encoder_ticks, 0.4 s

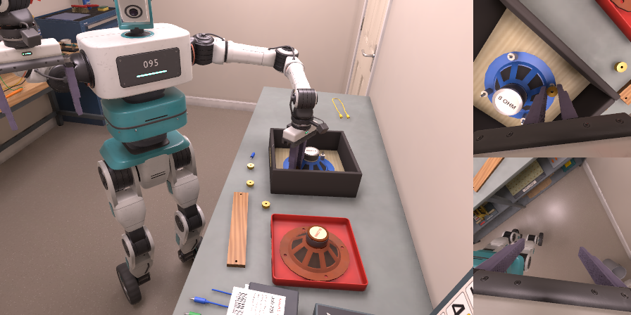R joints -1 120 36 116 -47 103 -139, 297 -326 361, 0 0 -100, 0 -100 0, 128. L joints 78 59 -85 93 -96 85 -135, 481 343 53, 0 0 -100, 18 -98 0, 24. Torso joints 399. Base. Camera 1121 -373 717, -67 49 -55, 58 82 2
2031,3410,2461,3364,1510,3223,470,128,2938,2718,1080,3108,955,3018,507,24,399,0,0,2048

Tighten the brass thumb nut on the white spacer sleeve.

2031,3411,2461,3364,1510,3223,470,128,2937,2716,1082,3105,952,3019,358,34,399,0,0,2048
